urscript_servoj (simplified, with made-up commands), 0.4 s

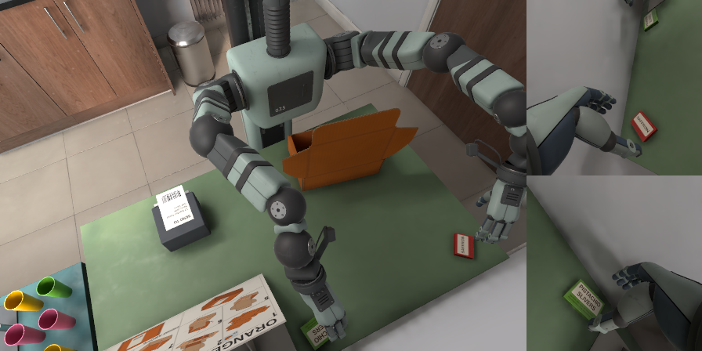R joints 125 15 44 54 44 -27 -48, 691 -192 112, 1 -2 -100, 99 17 1, 72, tips 12 -3 104, 18 82 105, 3 81 105, -11 82 102. L joints 120 23 56 45 50 -43 -89, 667 216 116, 1 0 -100, -75 66 -1, 74, tips 12 4 104, 18 -83 105, 3 -82 105, -11 -82 102. Torso joints 517. Base. Camera 750 -293 821, -50 14 -86, 40 91 -9
right: servoj([2.1881, 0.2684, 0.7714, 0.9453, 0.7759, -0.4675, -0.8404])
right: rq_move(27)
right: set_thumb([0.012, -0.003, 0.104])
right: set_index([0.018, 0.082, 0.105])
right: set_middle([0.003, 0.081, 0.105])
right: set_ring([-0.011, 0.082, 0.102])
left: servoj([2.0997, 0.4097, 0.9814, 0.7928, 0.8697, -0.7513, -1.5611])
left: rq_move(21)
left: set_thumb([0.012, 0.004, 0.104])
left: set_index([0.018, -0.083, 0.105])
left: set_middle([0.003, -0.082, 0.105])
left: set_ring([-0.011, -0.082, 0.102])
set_torso([0.517])
set_base([0.000, 0.000, 0.0000])

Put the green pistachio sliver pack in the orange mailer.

right: servoj([2.1535, 0.2705, 0.7699, 0.9452, 0.7502, -0.4422, -0.8340])
right: set_index([0.017, 0.081, 0.105])
left: servoj([2.0616, 0.4137, 0.9907, 0.8000, 0.8388, -0.7225, -1.5534])
left: set_ring([-0.011, -0.083, 0.102])
set_base([0.000, 0.000, 0.0002])
